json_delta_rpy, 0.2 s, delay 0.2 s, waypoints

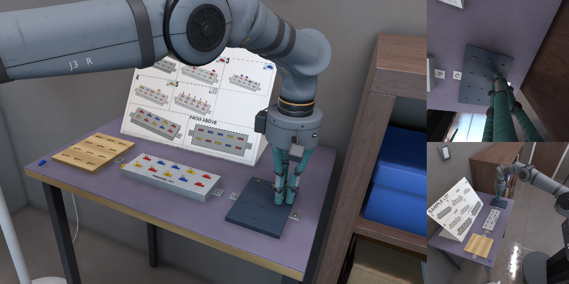R 656 -337 27, 4 -2 -100, 86 -50 4, 12. Base. Camera 84 -426 441, 81 36 -46, 43 -90 4

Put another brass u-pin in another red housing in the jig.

{"arm": {"position": {"x": 0.4, "y": -0.2, "z": -2.6}, "rotation": {"roll": -0.1, "pitch": -0.1, "yaw": 0.5}, "grip": 0.10}, "base": {"forward": -0.1, "left": -0.3, "turn_left": 0.0}}
